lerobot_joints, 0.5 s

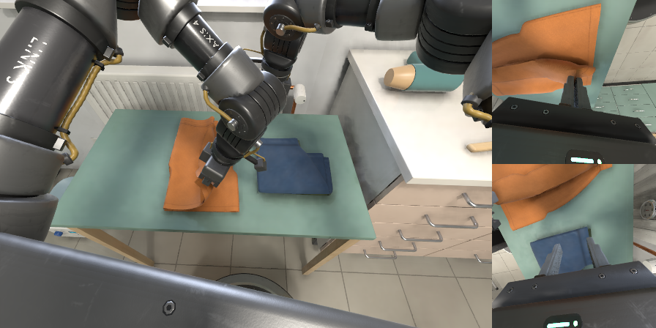R joints 111 -9 -116 65 -61 35 -109, 580 60 167, -3 17 -98, 99 15 0, 48. L joints 116 -2 -126 122 -68 19 103, 387 167 92, -6 43 -90, -98 13 13, 4. Torso joints 576. Base. Camera 122 14 562, 57 11 -81, 19 -98 0
{"right_j1.pos": 111.1, "right_j2.pos": -8.9, "right_j3.pos": -116.0, "right_j4.pos": 64.7, "right_j5.pos": -60.9, "right_j6.pos": 34.9, "right_j7.pos": -109.0, "right_grip.pos": 43, "left_j1.pos": 115.9, "left_j2.pos": -1.8, "left_j3.pos": -126.3, "left_j4.pos": 121.9, "left_j5.pos": -68.0, "left_j6.pos": 19.0, "left_j7.pos": 103.4, "left_grip.pos": 3, "t1.pos": 576.0, "forward.pos": 0.0, "left.pos": 0.0, "turn_left.pos": 0.0}

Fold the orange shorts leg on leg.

{"right_j1.pos": 111.1, "right_j2.pos": -8.8, "right_j3.pos": -116.0, "right_j4.pos": 64.8, "right_j5.pos": -60.9, "right_j6.pos": 34.9, "right_j7.pos": -109.0, "right_grip.pos": 43, "left_j1.pos": 111.9, "left_j2.pos": -12.5, "left_j3.pos": -128.8, "left_j4.pos": 112.5, "left_j5.pos": -72.4, "left_j6.pos": 24.0, "left_j7.pos": 103.0, "left_grip.pos": 3, "t1.pos": 576.1, "forward.pos": 0.0, "left.pos": 0.0, "turn_left.pos": 0.0}
